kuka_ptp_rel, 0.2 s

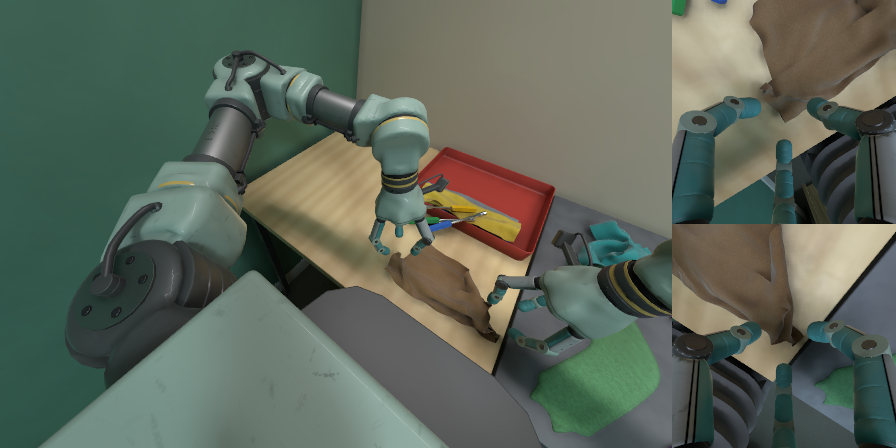R joints 98 42 -92 129 -109 89 -30, 381 -105 82, 0 24 -97, 0 -97 -24, 50, tips 0 -33 147, 29 17 147, -28 16 147. L joints 101 44 -97 128 -106 85 -32, 384 120 82, 0 -24 -97, 0 -97 24, 50, tips 0 33 147, 28 -17 147, -28 -16 147. Torso joints 251. Base. Camera 84 49 482, 49 41 -77, 64 -77 0

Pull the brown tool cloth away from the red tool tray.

R: PTP_REL {A1 0.25, A2 -1.24, A3 -0.87, A4 -0.73, A5 -0.51, A6 0.36, A7 -1.64}
R: GRIP(40.0)
R: SET_thumb({thumb_x 0.0, thumb_y 2.6, thumb_z 0.0})
R: SET_index({index_x -1.3, index_y -1.2, index_z 0.0})
R: SET_middle({middle_x 1.3, middle_y -0.6, middle_z 0.0})
L: PTP_REL {A1 0.19, A2 -1.18, A3 -0.97, A4 -0.68, A5 -0.47, A6 0.50, A7 -2.26}
L: GRIP(39.0)
L: SET_thumb({thumb_x 0.0, thumb_y -2.5, thumb_z 0.0})
L: SET_index({index_x -2.4, index_y 1.5, index_z 0.0})
L: SET_middle({middle_x 2.5, middle_y 1.4, middle_z 0.0})
